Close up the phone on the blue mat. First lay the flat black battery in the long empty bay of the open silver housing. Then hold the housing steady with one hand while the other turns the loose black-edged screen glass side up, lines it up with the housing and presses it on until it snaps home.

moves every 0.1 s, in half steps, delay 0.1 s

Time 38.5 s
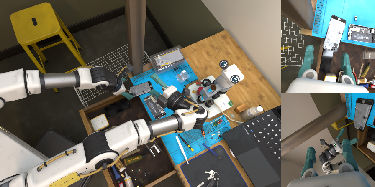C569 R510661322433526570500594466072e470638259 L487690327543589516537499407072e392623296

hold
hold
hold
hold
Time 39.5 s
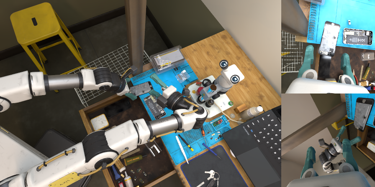C569 R510662322433526570500594466072e470637259 L491690327546587516533500405072e393626297

hold
L496506500
L496516498500498500500
L496526498
L498530498500498498500
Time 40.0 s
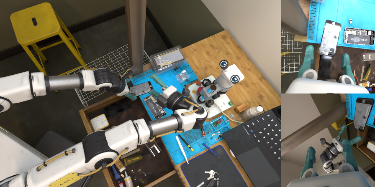C569 R510662322433526570500594466072e470637259 L490692327546587516533500406072e393626297

L498530500500498498500
L496524498500498500475
L496514498
L498506498
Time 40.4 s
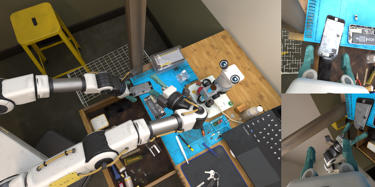C569 R510662322433526570500594466072e470637259 L490698327546587517534500406072e394629296

L498500500
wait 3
L496500500500500500490
hold
hold
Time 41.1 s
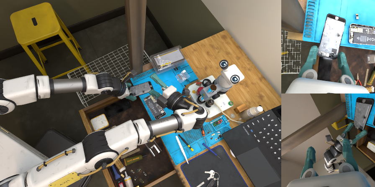C569 R510662322433526570500594466072e470637259 L490699327546587517534500406053e395629296

L498500500500500500500
hold
hold
hold
L496492500
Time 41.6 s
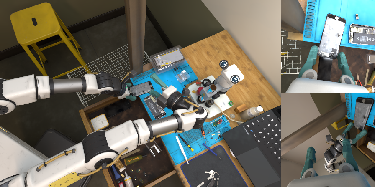C569 R510662322433526570500594466072e470637259 L491699327546587517534500406052e395629296

L496482500
L496466500
L496456500504502498500
L492452505512510495500
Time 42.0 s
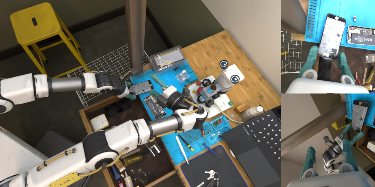C569 R510662322433526570500594466072e470637259 L490695327546587517534500406052e394628296

L485452511525520490500
L476458522539534483500
L468464526550544476500
L464470529554552470500
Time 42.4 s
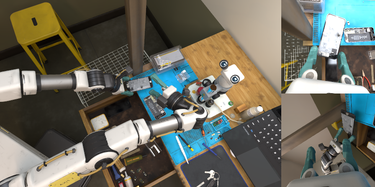C569 R510662322433526570500594466072e470637259 L488687330557579525519517403052e390617295

L464472527551554466500
L464472527547556463500
L464470525543556459500
L464470523539556455500e459506567
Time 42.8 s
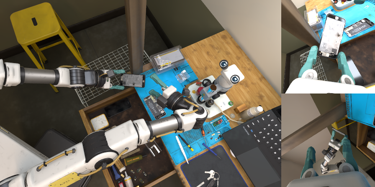C569 R510662322433526570500594466072e470637259 L481681336581554522492548412052e381607299

L466470522538556451500
L464470521534558448500
R492498499 L464470521532556446500
R482500505 L464472519532556444500
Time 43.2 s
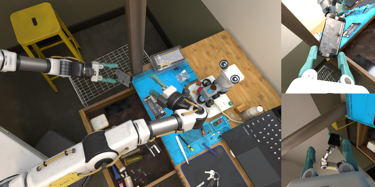C569 R510662322433526570500594466072e470637259 L474676340597522498482572433052e374609311

R467500510e481456515 L465474517532552444500
R449504518e471438516 L465478515532550446500
R430506525e463430519 L469480514530546452500
R416508528e454430523 L475486510525534464500
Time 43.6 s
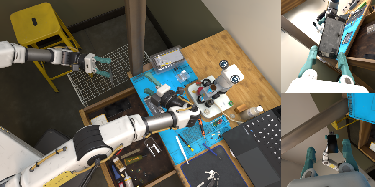C569 R503663324433525570500594466072e467629262 L468671343594492466491589455052e373621321

R414508530 L483490507518522475500
R414508530 L492494503509510487500
R416510530 L496498502502504494500
R420508528 L498498500
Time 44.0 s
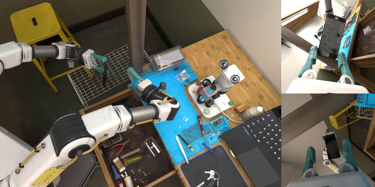C569 R487665331433525570500594466072e457616266 L465670344586483452500594466052e374632325

R428508527
R444504520
R463502513
R482500505
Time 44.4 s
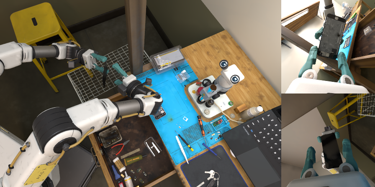C569 R474666335433526570500594466072e450610268 L465670344586482452500594466052e374632325

hold
hold
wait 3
R500498500
hold
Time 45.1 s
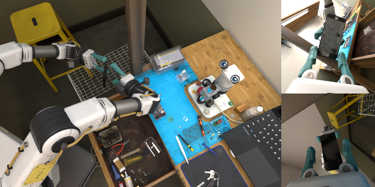C569 R473667336433526570500594466072e449609269 L465670344586482452500594466052e374632325

hold
hold
R490496495
R481494491502500500500
R471492488
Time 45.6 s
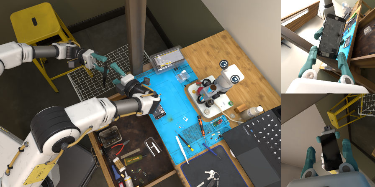C569 R473667336433526570500594466072e449609269 L465670344586482452500594466052e374632325

R465494487
R467496492
R470496496500498500476
R480498499
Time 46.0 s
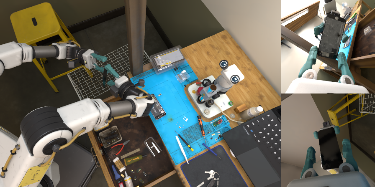C569 R467666334433525570500594466072e446605267 L465670344586482452500594466052e374632325

hold
R494498500
hold
R496498500500500500492
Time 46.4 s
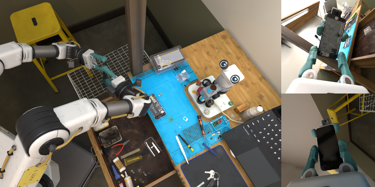C569 R465666334433525570500594466053e445604267 L465670344586482452500594466052e374632325

hold
hold
L500498498500500500520
hold
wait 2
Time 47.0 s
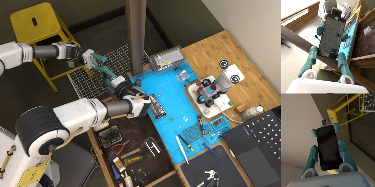C569 R465666334433525570500594466053e445604267 L465670344586482452500594465052e374632325

hold
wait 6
L496496500
R506496498 L488496499
R516496499 L478498498
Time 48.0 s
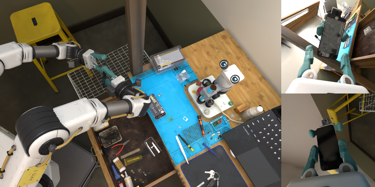C569 R465666334433525570500594466053e445604267 L465670344586482452500594465072e374632325

R540498497 L468498500
R571500495502500498500 L460498499502500498500
R590502480502500496500 L468498494508498499500
R593506461505498492500 L491500487518492499500
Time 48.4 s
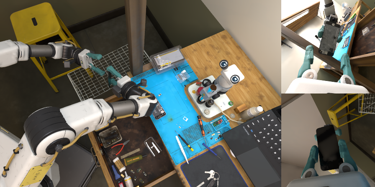C569 R472666333433525569500594466053e449608268 L460670344586482452500594466072e372629326

R583510434507496486500 L518504479532486500460
R573514411509492483500 L540506473546478499500
R564518398510490479500e543522463 L550508468556476500500
R562518394510490479500e544520451 L555510466560478500500
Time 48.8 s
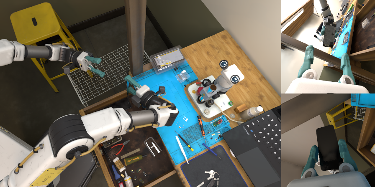C569 R489668322433528569509595470053e458615265 L462671341590491457503599484066e372623323

R562518394510490479500e549522439 L553514466560482502500
R562518394510490479500e549526429 L552516468560484504500
R560518396510490477500e546528425 L550516468562486504500
R557516400510490477500e541536429 L550518468562488504500
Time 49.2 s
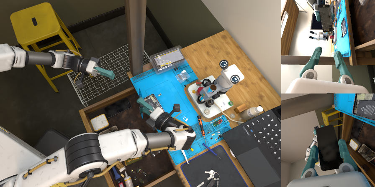C569 R502672302432533566524594478053e467619253 L473674335595507469501597525032e376617316

R548512415507492480500e532536444 L548520467562492506500
R535508436505494486500e523532462 L548522469562494508500
R519504463e516522475 L550522470563496511500
R507502484502498496500 L552526468565498511500
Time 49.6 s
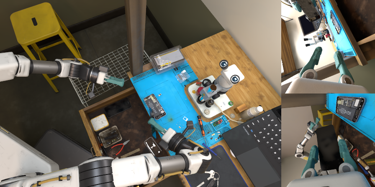C569 R512675285434538564537591484053e473625242 L483678329596521481495579562032e381616309

L553528466565500511500
L555532466565502513500
R496496500 L553532466563504515500
L551532466559504514500
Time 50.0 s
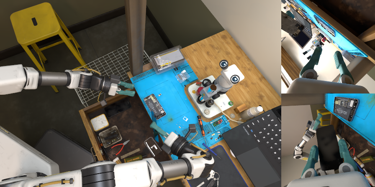C569 R513676283434539564539591486053e474626240 L494684323593535493490544589032e388618300

L544526471551504512500
L532520478537504509500
L517512487522502506500
L506504494
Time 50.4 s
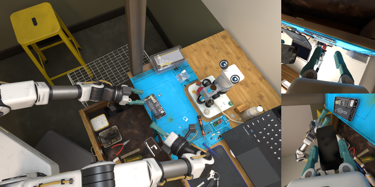C569 R513676283434539564539591486053e474626240 L503690317590544503491510599032e395625292

L500498498
hold
hold
L498504500
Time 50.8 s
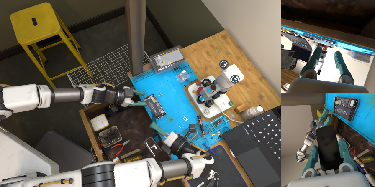C569 R513676283434539564539591486053e474626240 L504691316589544505491507599032e395626290

L500512500
L502520498
L504524496502498500500
L504518496
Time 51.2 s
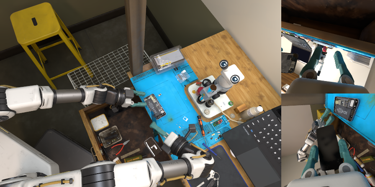C569 R513676283434539564539591486053e474626240 L505694316589544505491507599032e396628290

R498498500 L504512494
R500500504502498494500 L502502494
R501504508505494486500 L500500494
R505510516510486471500
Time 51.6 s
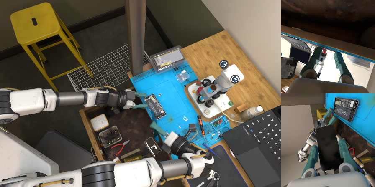C569 R514676283434539564541590487053e474626240 L506696316589545506490506599032e397631290

R508518523515478457500
R512522529520474447500
R514522533520474443500
R514524533522472441500
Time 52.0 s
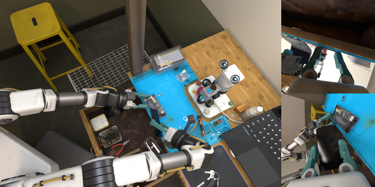C569 R516680288438551559565576503053e474628243 L506696315589545506490506599032e397631289

R514524533522472441500
R514524531522474443500
R514522533520474441500
R514522531520474443500
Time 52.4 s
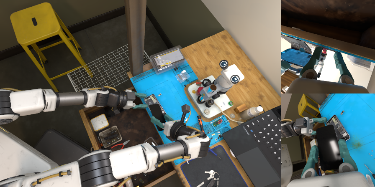C569 R519685295450564558586543527053e472626247 L506696315589545506490506599032e397631289

R512522531520472443500
R508524529520476451500
R504522526517482461500
R494524524512490479500
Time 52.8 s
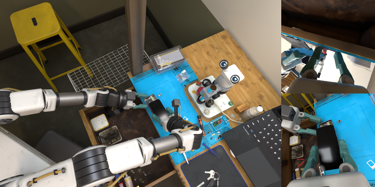C569 R521690301464572559589507545053e470622249 L506696315589544506490506599032e397631289

R489524519507496492500
R487520513504500500500
R489514507
R494506504502500500500
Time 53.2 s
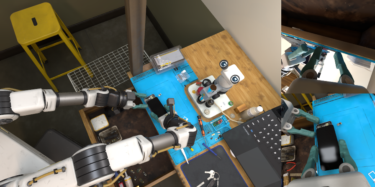C569 R520695304466571561588500548053e470623250 L506696315589544506490506599032e397631289

R496500502
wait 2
R496498502
R494498506502500500500
R489500509504500502500
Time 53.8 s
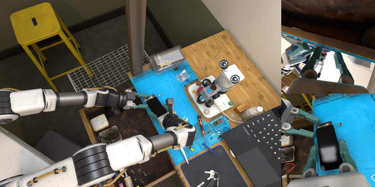C569 R520696305466571562588500548053e470623250 L506696315589544506490506599032e397631289

R489500513504500502500
R487500513504500502500e504506496
R489500511504500502500
R491500507
